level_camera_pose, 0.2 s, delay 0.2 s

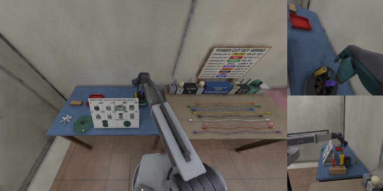R -75 660 647, 0 100 0, -60 0 80, 15, tips 15 24 122, 15 72 123, 7 36 87, -9 31 78, -18 32 70. Base. Camera 893, 0 77 64, 100 0 0
R481665412500600500440500580015t500500500i500500500m500500500r500500500l500500500 B500500500

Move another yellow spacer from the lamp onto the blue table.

R480665409500600500440500580016t500501500l501500500
